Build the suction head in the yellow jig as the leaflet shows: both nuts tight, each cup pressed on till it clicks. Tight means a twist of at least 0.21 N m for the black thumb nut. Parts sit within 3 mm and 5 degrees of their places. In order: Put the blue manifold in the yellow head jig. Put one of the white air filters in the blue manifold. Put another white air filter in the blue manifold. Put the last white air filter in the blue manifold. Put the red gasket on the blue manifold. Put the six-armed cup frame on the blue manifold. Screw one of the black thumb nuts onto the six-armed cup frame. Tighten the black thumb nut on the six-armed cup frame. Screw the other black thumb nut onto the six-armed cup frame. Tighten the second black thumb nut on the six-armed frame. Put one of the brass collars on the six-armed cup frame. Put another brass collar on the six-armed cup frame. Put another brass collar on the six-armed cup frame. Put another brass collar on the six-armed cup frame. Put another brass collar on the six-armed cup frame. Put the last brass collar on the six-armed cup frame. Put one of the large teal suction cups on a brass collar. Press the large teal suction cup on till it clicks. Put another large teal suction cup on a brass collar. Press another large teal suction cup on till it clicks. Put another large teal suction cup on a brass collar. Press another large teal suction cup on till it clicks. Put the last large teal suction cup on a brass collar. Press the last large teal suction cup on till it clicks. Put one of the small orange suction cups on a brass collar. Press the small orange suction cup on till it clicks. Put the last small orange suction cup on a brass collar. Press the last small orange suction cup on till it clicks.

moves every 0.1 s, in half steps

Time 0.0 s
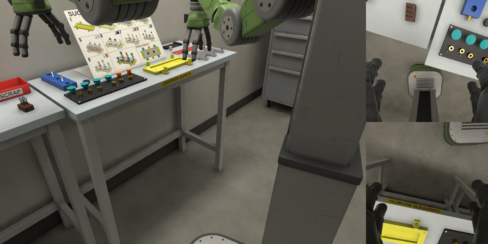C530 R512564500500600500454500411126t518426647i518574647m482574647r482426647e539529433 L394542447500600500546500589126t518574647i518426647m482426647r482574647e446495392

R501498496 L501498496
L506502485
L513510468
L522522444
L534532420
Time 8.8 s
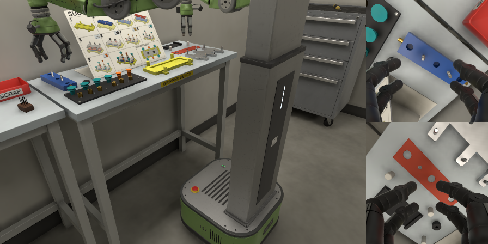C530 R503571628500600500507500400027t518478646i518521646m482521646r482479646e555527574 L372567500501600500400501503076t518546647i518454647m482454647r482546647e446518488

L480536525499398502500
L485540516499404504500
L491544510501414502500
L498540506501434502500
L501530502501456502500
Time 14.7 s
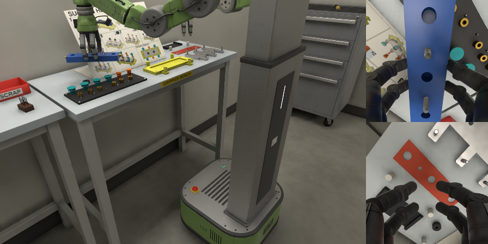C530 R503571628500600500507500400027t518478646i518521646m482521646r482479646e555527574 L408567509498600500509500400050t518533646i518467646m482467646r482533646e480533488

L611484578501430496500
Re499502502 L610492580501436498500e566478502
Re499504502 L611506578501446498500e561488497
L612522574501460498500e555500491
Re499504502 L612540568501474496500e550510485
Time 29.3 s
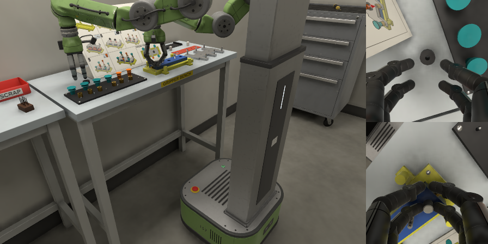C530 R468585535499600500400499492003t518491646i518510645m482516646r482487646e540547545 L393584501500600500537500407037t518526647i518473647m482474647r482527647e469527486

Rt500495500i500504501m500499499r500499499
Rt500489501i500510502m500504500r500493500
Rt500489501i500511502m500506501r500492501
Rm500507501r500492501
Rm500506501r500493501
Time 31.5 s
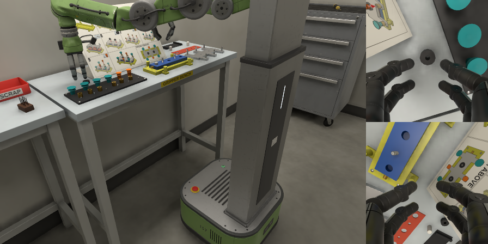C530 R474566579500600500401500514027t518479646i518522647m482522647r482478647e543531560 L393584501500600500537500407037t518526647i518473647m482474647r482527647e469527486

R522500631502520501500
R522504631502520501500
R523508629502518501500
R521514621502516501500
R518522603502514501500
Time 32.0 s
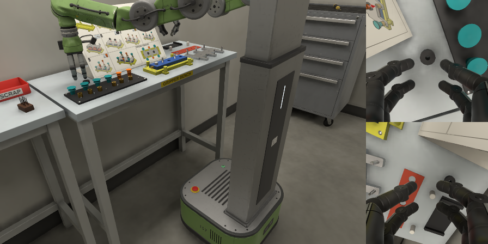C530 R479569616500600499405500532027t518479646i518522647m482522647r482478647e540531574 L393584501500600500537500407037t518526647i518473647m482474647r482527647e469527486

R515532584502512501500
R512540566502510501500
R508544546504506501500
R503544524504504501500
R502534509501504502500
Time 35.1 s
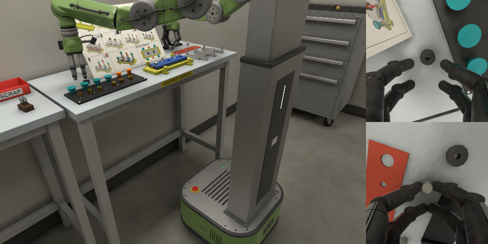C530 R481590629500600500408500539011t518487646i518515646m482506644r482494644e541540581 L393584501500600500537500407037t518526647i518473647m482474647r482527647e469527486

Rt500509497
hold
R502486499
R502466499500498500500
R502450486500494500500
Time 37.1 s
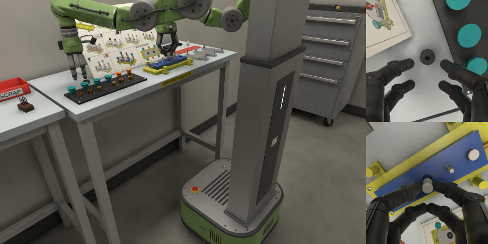C530 R479580559500600501405501469011t518488646i518515646m482506644r482494644e552544552 L393584501500600500537500407037t518526647i518473647m482474647r482527647e469527486

R502502499498498501500
hold
hold
hold
R504500499
R506502500
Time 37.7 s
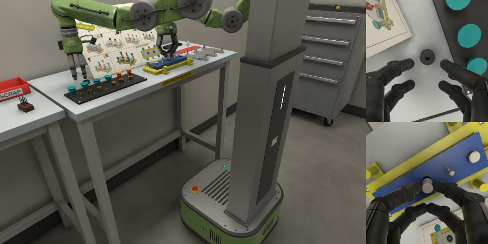C530 R479581558500600500405500468011t518488646i518515646m482506644r482494644e552544552 L393584501500600500537500407037t518526647i518473647m482474647r482527647e469527486

R504504501
R504506501e502494501 Le498502501
R502506501e502494499
R502508499e502498499
R504510499e502500499 Le498502499
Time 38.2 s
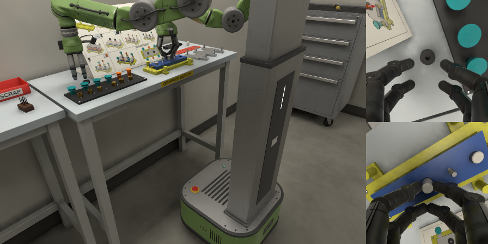C530 R479583559500600500405500468011t518488646i518515646m482506644r482494644e553544552 L393584501500600500537500407037t518526647i518473647m482474647r482527647e469528486

R504508501e500500500
R502508501e500504500
R502506501e498504499
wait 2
Rt500504498i500494498m500497499r500503499
Rt500499500i500499500m500499500r500501500
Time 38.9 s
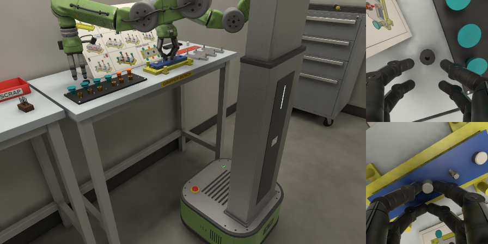C530 R479584559500600500405500468011t518488646i518515646m482506644r482494644e553544552 L393584501500600500537500407037t518526647i518473647m482474647r482527647e469528486

Ri500501500m500501500r500499500
Rt500498500i500502500m500502500r500498500
Rt500498500i500503500m500502500r500498500
Rt500497500i500503500m500503500r500497500
Rt500492500i500508500m500509501r500490501
Rt500491501i500509501m500510502r500489502
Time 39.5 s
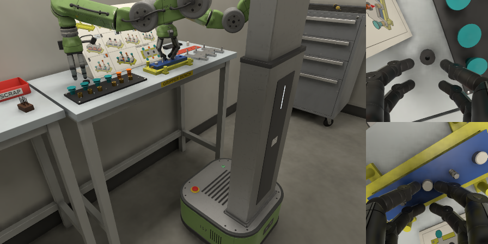C530 R479585559500600500405500468022t518482646i518520646m482513645r482487645e553544552 L393584501500600500537500407037t518526647i518473647m482474647r482527647e469528486

Rt500491501i500509501m500510502r500490502
Ri500507501
Rr500497501
Rt500499500i500501500
R504490499t500502499i500497499m500498499r500502499
R504472499t500506498i500491498m500492498r500507498
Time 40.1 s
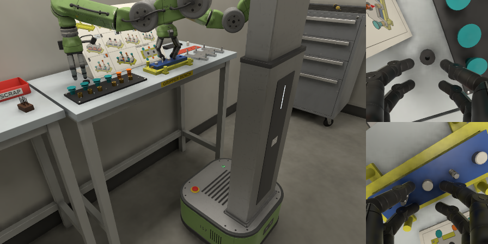C530 R480584559500600500405500468034t518476647i518526646m482520646r482480646e553544552 L393584501500600500537500407037t518526647i518473647m482474647r482527647e469528486

R504456509500502500500t500510497i500486496m500488496r500512496
R508456529m500489497
R517468557500504500500t500497502i500503502m500506502r500494502
R526482589500506500500m500511504r500489504
R532492611500508500500m500511503r500489503
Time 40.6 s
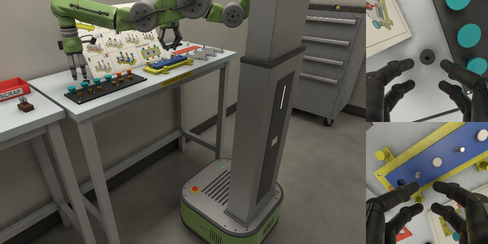C530 R482576567500600500404500470018t518482645i518516645m482513644r482486645e554539555 L393584501500600500537500407037t518526647i518473647m482474647r482527647e469528486

R533496622500508500500r500495501
R534500626502508501500
R536500627502510499500
R536498627502510499500
R536498627502510501500
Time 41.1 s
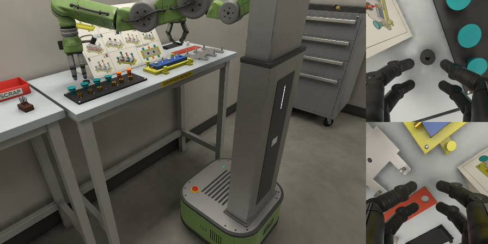C530 R491575602500600499402500479026t518479647i518521647m482521646r482479647e554537565 L393584501500600500537500407037t518526647i518473647m482474647r482527647e469528486

R536500629502510501500
R536500629502510501500
R536498629502510499500
R536498629502510499500
R534502620504508501500
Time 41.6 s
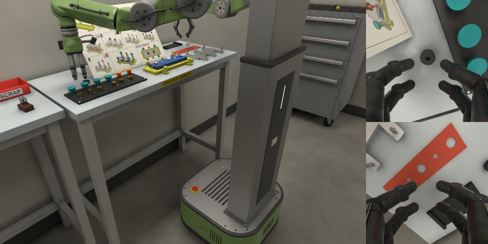C530 R500575636500600499401500488026t518479647i518521647m482521646r482479647e549533581 L393584501500600500537500407037t518526647i518473647m482474647r482527647e469528486

R530508606504506501500
R522518581504506501500
R514526552
R508524523502502501500
R502512507
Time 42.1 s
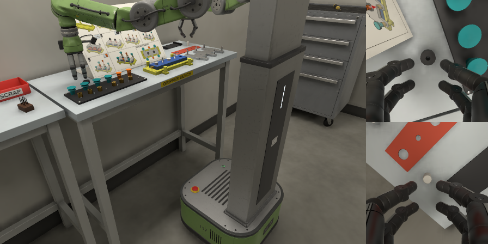C530 R505581655500600499400500492027t518479647i518521647m482521646r482479647e548532593 L393584501500600500537500407037t518526647i518473647m482474647r482527647e469528486

hold
hold
Re504472495
hold
hold
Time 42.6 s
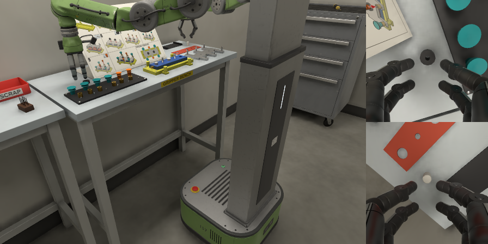C530 R504581655500600500400500492027t518479647i518521647m482521646r482479647e548531592 L393584501500600500537500407037t518526647i518473647m482474647r482527647e469528486

hold
hold
Re503478497
R503498497
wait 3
R501512498
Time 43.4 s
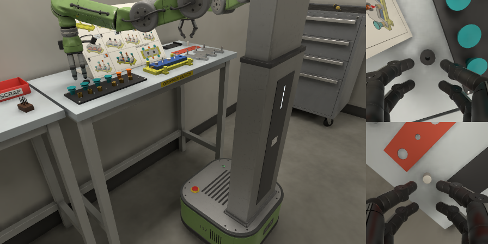C530 R504581655500600500400500492027t518479647i518521647m482521646r482479647e548531592 L393584501500600500537500407037t518526647i518473647m482474647r482527647e469528486

R501524498
R502532499
R502532501
R502528499
R502520499
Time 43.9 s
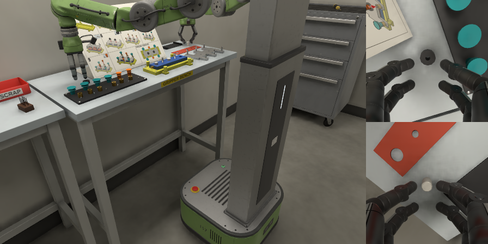C530 R504589655500600500400500492027t518479647i518521647m482521646r482479647e548534592 L393584501500600500537500407037t518526647i518473647m482474647r482527647e469528486

hold
hold
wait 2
Rt500503500i500497500m500498500r500503500
Rt500505500i500495500m500492500r500505500
Rt500505500m500490500r500505500
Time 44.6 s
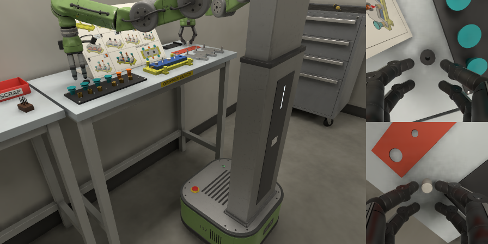C530 R504590655500600500400500492020t518482647i518518647m482518647r482482647e549535591 L393584501500600500537500407037t518526647i518473647m482474647r482527647e469528486

Rt500505500i500495500m500495500r500505500
Rt500505500i500495500m500496500r500505500
Rt500504500i500495500r500505500
Rt500503498i500496498m500495498r500504498
Rt500506497i500491496m500491496r500508496
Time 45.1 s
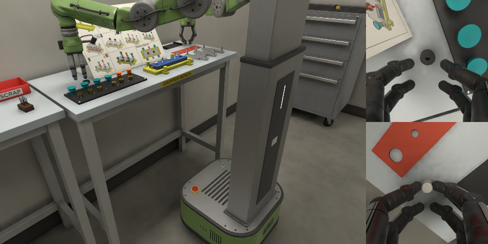C530 R504590655500600500400500492012t518486647i518515647m482510646r482489646e549534591 L393584501500600500537500407037t518526647i518473647m482474647r482527647e469528486

Rt500509496i500487494m500487495r500511495
Rm500490496
hold
Rt500509497
R502496499
R501480498
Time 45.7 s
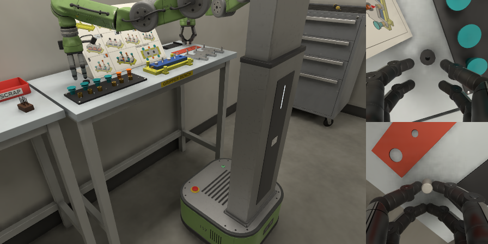C530 R504590655500600500400500492011t518487646i518514646m482505644r482493644e549534591 L393584501500600500537500407037t518526647i518473647m482474647r482527647e469528486

R501462496
R499450481
R497450462
R494460436
R490470412
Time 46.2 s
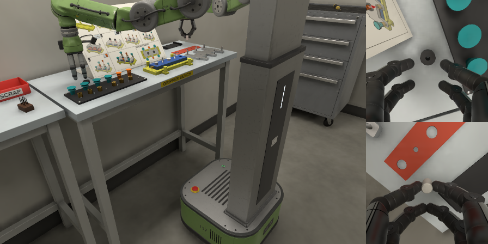C530 R503579647499600501400500492011t518487646i518514646m482505644r482493644e549533587 L393584501500600500537500407037t518526647i518473647m482474647r482527647e469528486

R488482390
R486490377
R485496371
R484500368
R485502366
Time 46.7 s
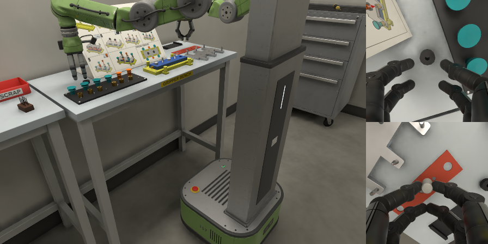C530 R499576616499600501400500492011t518487646i518514646m482505644r482493644e556538568 L393584501500600500537500407037t518526647i518473647m482474647r482527647e469528486

R485502366
R486502369
R485502371
R487504380
R491510395
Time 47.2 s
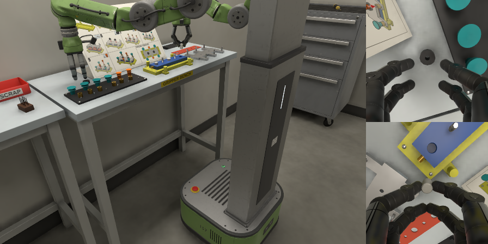C530 R495576583500600501400500492011t518487646i518514646m482505644r482493644e562541556 L393584501500600500537500407037t518526647i518473647m482474647r482527647e469528486

R493522429
R497528460
R501520484
hold
hold
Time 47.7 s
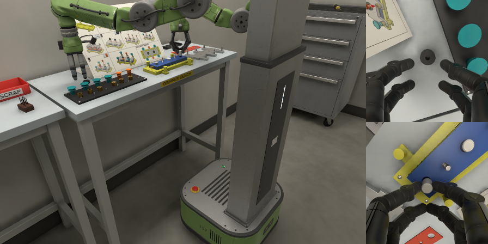C530 R494581573500600501400500492011t518487646i518514646m482505644r482493644e564545554 L393584501500600500537500407037t518526647i518473647m482474647r482527647e469528486

hold
R502500499
hold
R504500501
R503500503
R503504503
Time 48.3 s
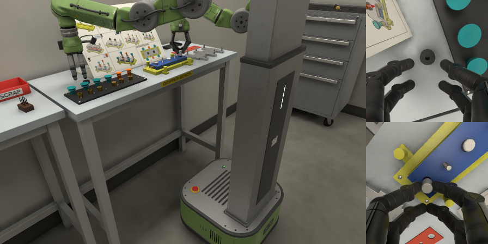C530 R494581573500600500400500492011t518487646i518514646m482505644r482493644e564545554 L393584501500600500537500407037t518526647i518473647m482474647r482527647e469528486

R504508501e502500499
R504510499e502498499
R502510499e502500499
R502512501e502502499
R502510501e502500499
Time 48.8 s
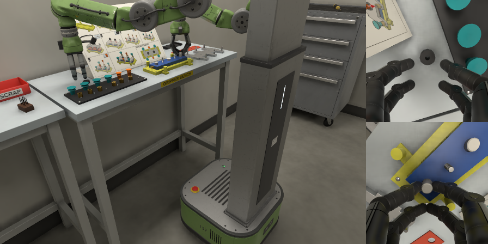C530 R494584573500600500400500492011t518487646i518514646m482505644r482493644e565545554 L393584501500600500537500407037t518526647i518473647m482474647r482527647e469528486

Re501500498
hold
hold
Rt500504498i500494498m500497499r500503499
Rt500501500i500499500m500499500r500501500
Rt500499500i500501500m500501500r500499500
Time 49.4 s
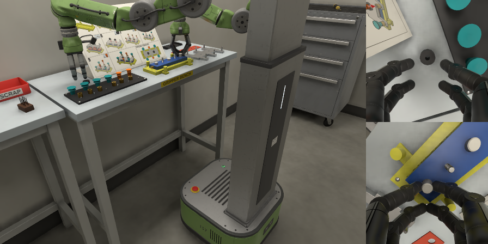C530 R494584573500600500400500492012t518487646i518515646m482505644r482492644e565545553 L393584501500600500537500407037t518526647i518473647m482474647r482527647e469528486

Rt500498500i500501500m500502500r500498500
Rt500497500i500502500m500502500r500498500
Rt500497500i500503500m500503500r500497500
Rt500493500i500507500m500510501r500492501
Rt500492500i500509500m500511501r500491501
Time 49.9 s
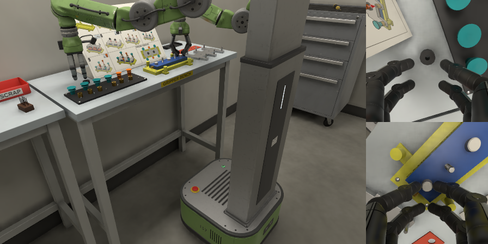C530 R494585573500600500400500492018t518483646i518518646m482510644r482488644e565545553 L393584501500600500537500407037t518526647i518473647m482474647r482527647e469528486

Rt500492501i500509501m500510502r500492502
Ri500507501m500506502r500495502
Rt500497501m500504501r500497501
Rt500499500i500501500m500501500r500499500
R504492501t500504499i500494499m500495499r500505499
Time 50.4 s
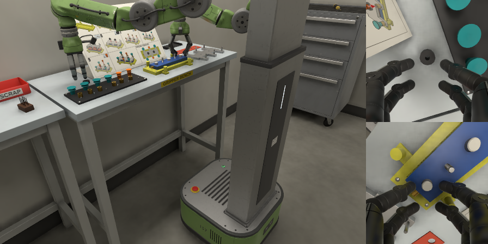C530 R494584573500600500400500492033t518477647i518525646m482520646r482480646e565545553 L393584501500600500537500407037t518526647i518473647m482474647r482527647e469528486

R504476501t500508498i500488497m500490497r500510497
R502462501t500510497i500486496m500487496r500512496
R502458499t500499501i500501501m500505501r500495501
R502468499
Ri500507503
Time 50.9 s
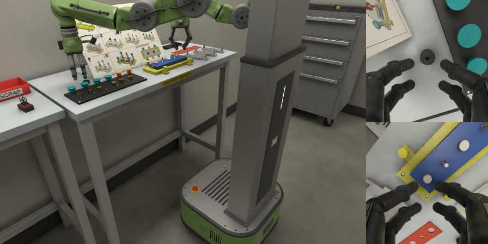C530 R494576573500600500400500492023t518480646i518520646m482518646r482482646e564541554 L393584501500600500537500407037t518526647i518473647m482474647r482527647e469528486

R502496501
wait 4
R504500501
hold
hold
hold
Rt500497501i500503501m500503501r500497501
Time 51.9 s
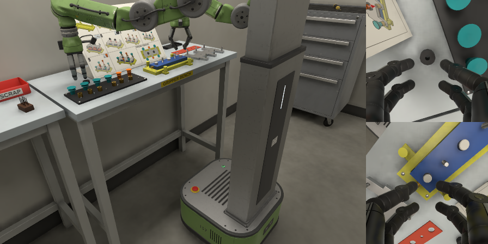C530 R494576574500600500400500492026t518479647i518521647m482521646r482479646e564540554 L393584501500600500537500407037t518526647i518473647m482474647r482527647e469528486

Rt500487503i500515504m500516504r500484504
Rt500465504i500534504m500529504r500469504
Rt500457501i500541501m500544500r500455500
Rt500462496i500538496m500540496
Rr500477496
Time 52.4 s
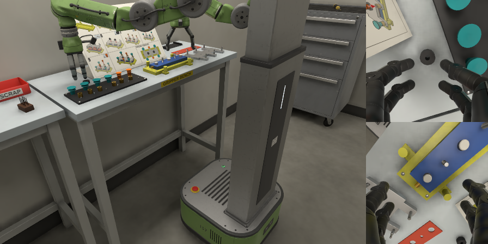C530 R494576574500600500400500492118t518432648i518566649m482567648r482434649e564540554 L393584501500600500537500407037t518526647i518473647m482474647r482527647e469528486

Rt500490497i500512497m500512497r500488497
Rt500499500r500494498
Rt500499500
Rt500499500
R505498510500492500500t500511500i500495500m500494500r500505500
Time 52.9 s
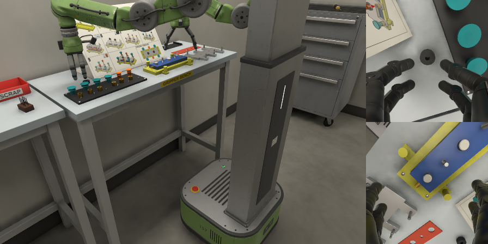C530 R494576574500600500400500492126t518426647i518574647m482574646r482426647e564540554 L393584501500600500537500407037t518526647i518473647m482474647r482527647e469528486

R508498529500478500500i500489500m500488500r500511500
R511500549500458500500t500511500i500489500m500488500r500511500
R512500568500436500500t500506499i500490499m500489499r500510499
R515500577500418500500t500505499i500490499m500489499r500511499
R516498580499406502500t500505500i500490500m500488500r500511500
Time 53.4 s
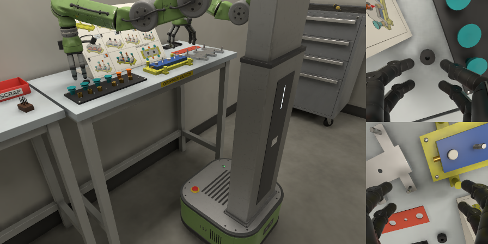C530 R496577587500600499414500450100t518442647i518558647m482557646r482442647e563537557 L393584501500600500537500407037t518526647i518473647m482474647r482527647e469528486

R517498578501400502500t500505500i500489500m500487500r500512500
R515498577502400501500t500507500i500488499m500487496r500513497
R514500575502400501500t500508500i500489496m500488492r500512494
R514502575502398501500t500508500i500488490m500493494r500512488
R516508575502398501500t500508498i500494493m500495493r500505493
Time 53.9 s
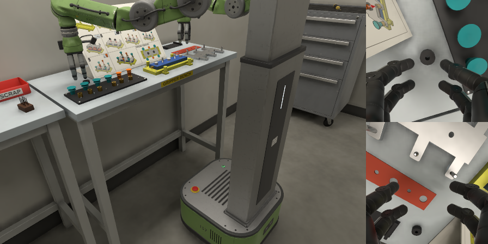C530 R500577609500600499496499400069t518453647i518538641m482538640r482464638e560531563 L393584501500600500537500407037t518526647i518473647m482474647r482527647e469528486

R516516575502400501500t500508494i500496493m500496494r500504493
R513526570502404501500t500509491i500497495r500501497
R511540562502414501500t500505494
R510546545501430502500t500504494i500499498
R507546525501448502500t500503498i500499500m500499500r500501500
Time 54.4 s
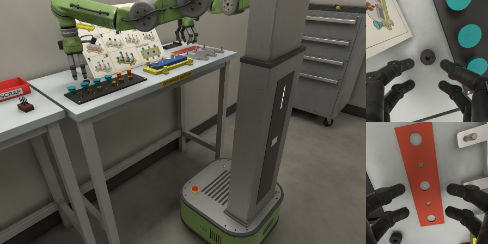C530 R503586625500600499566499425054t518464637i518534634m482534634r482466634e557529571 L393584501500600500537500407037t518526647i518473647m482474647r482527647e469528486

R504534509502468501500t500503501i500495499m500495499r500506499
Rt500501499i500500499m500501500r500500501e502486499
Rt500500498i500501500r500499500e503482497
Ri500503500m500503500
R502500499t500500498
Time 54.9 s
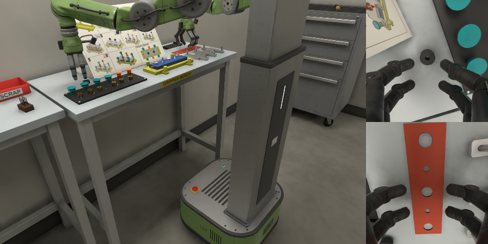C530 R503590626501600500573499431053t518465635i518534634m482535634r482466634e557529571 L393584501500600500537500407037t518526647i518473647m482474647r482527647e469528486

Rr500499500
hold
R504504501
R504512499
R504520499
R502524501
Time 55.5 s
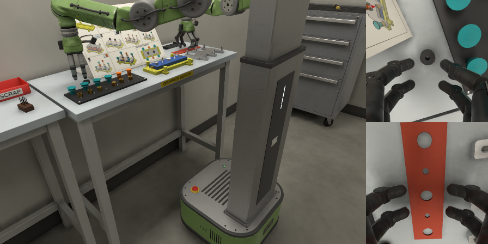C530 R503593626501600500573499431053t518466634i518535634m482535634r482466634e557530571 L393584501500600500537500407037t518526647i518473647m482474647r482527647e469528486

R502522501
R502518499
R502510499
hold
hold
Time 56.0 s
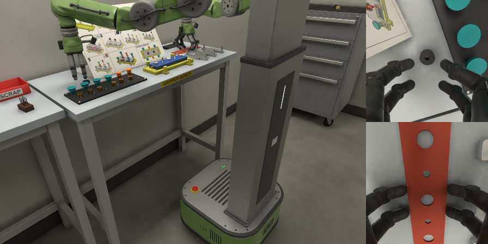C530 R503595626500600500573500431052t518466634i518534634m482534634r482466633e557531571 L393584501500600500537500407037t518526647i518473647m482474647r482527647e469528486

hold
Rt500502499i500499500m500499500r500501500
Rt500507498i500489497m500488497r500511497
Rt500514495i500479492m500479492r500521492
Rt500515495i500477491m500477491r500522491
Rt500513496i500480493m500480493r500519493
Rt500513495i500479492m500479492r500520492
Rt500514495m500478492
Rt500513495m500479492
Rt500513496i500480493m500480493r500519493
Rt500512496i500481493m500481493r500518493
Rr500518494
Ri500482494
R502494499
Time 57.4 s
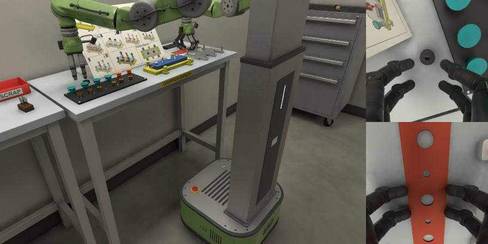C530 R503595626500600500573500431047t518468633i518532633m482532633r482469632e557531571 L393584501500600500537500407037t518526647i518473647m482474647r482527647e469528486

R502476499
R500452492m500482494r500517494
R497438480
R494438465
R487446451e504476480 Le498502501
